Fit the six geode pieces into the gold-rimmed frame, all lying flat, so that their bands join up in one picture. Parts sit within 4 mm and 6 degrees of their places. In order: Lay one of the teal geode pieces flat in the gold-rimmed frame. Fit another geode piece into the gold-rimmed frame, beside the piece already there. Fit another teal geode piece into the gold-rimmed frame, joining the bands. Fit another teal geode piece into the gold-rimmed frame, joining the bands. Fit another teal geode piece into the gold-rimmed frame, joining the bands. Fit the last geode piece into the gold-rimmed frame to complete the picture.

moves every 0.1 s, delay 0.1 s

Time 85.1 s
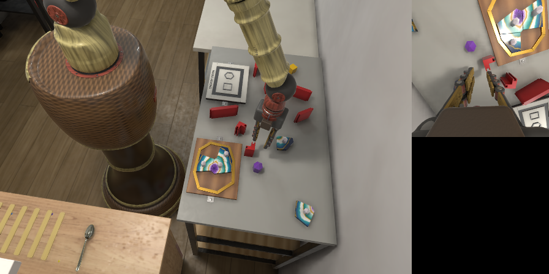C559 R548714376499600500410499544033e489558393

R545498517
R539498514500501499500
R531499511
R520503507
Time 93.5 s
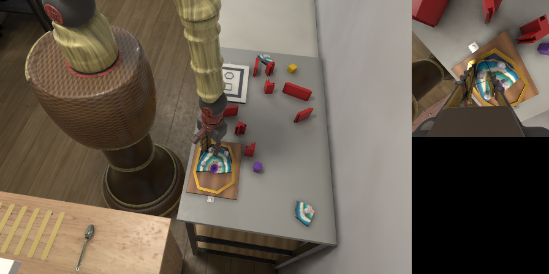C559 R500726372499600500576500435033e477555383

R499490501
R500480503
R502472506500502500500
R506473514500505500500
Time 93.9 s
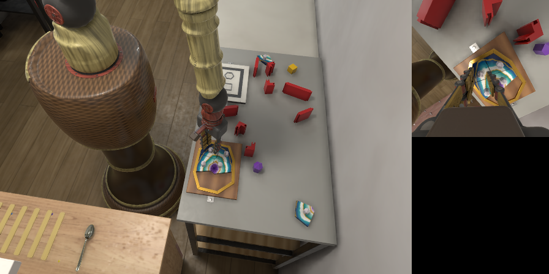C559 R500721372500600500576500435033e475552384

R510479522500507500500
R515488532500510500500
R520495539500513500500
R522499545501515500500
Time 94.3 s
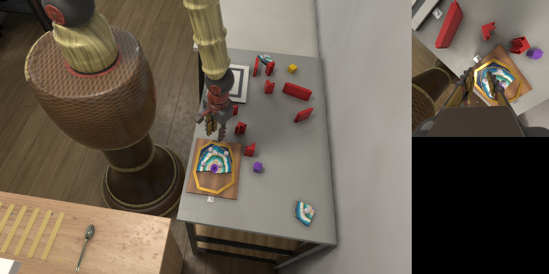C559 R506714383500600499567500426033e474545393

R523499548501516500500
R523499549501516499500
R523499549501516499500
R523498548501516500500
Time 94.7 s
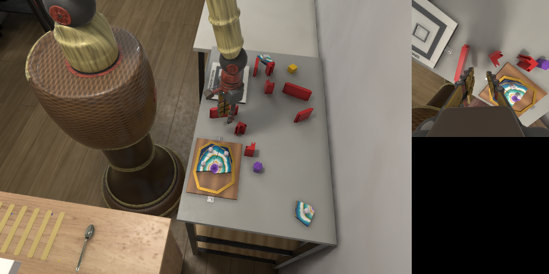C559 R516714403500600499548500412033e479546407

R524498548501516500500
R524499548501516499500
R524499548501517499500
R524499547501517500500
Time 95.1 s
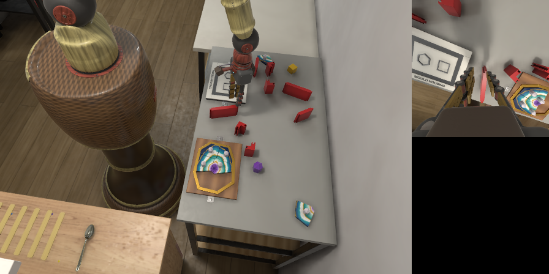C559 R526714424500600499525499403033e483548421

R524499547501516499500
R523499547501516499500
R523498547501516499500
R524498547501516500500
